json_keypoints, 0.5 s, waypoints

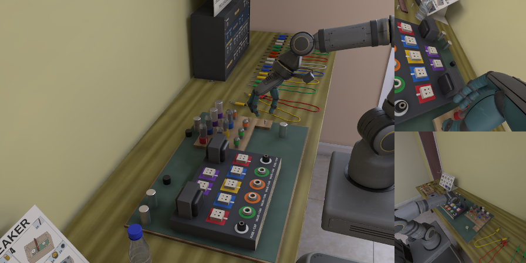R 381 18 192, 0 0 -100, 86 50 0, 29, tips 13 18 104, 18 60 105, 4 60 105. Base. Camera 194 988 781, 32 -77 -55, -94 -35 -5
{"arm": {"points": [381.4, 17.6, 311.8, 360.0, 5.6, 191.8, 402.4, 30.3, 191.8], "thumb": [12.8, 18.4, 104.4], "index": [17.7, 59.9, 105.4], "middle": [3.5, 60.3, 105.3]}, "base": [0.0, 0.0, 0.000]}

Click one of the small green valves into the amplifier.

{"arm": {"points": [464.4, -4.6, 251.8, 443.2, -16.4, 131.8, 485.4, 7.7, 131.8], "thumb": [12.8, 19.3, 104.0], "index": [17.7, 60.0, 105.2], "middle": [3.5, 60.2, 105.4]}, "base": [0.0, 0.3, 0.000]}
